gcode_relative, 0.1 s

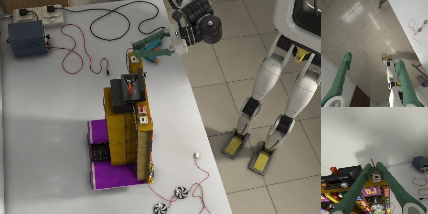R 641 -455 554, 63 -72 -28, -75 -66 0, 12. L 567 477 788, 4 0 -100, 0 -100 0, 124. Camera 1373 29 1580, -48 -25 -84, -53 85 5

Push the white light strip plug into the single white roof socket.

T1 G91 G1 X0.1 Y0.3 Z-0.4 A0.3 B0.1 C-0.5 S0.0
